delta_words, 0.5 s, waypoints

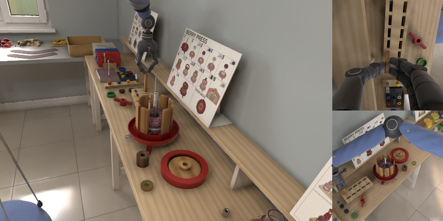R -76 491 1300, 1 100 0, -96 1 -29, 7, tips 0 -16 176, 15 13 178, -15 13 178. Base. Camera 1452, 4 50 86, 100 -8 0

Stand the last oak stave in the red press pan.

R right 8 up 93 near 52 ccw 11 close 7t500513495i500491497m500491497 B500500500
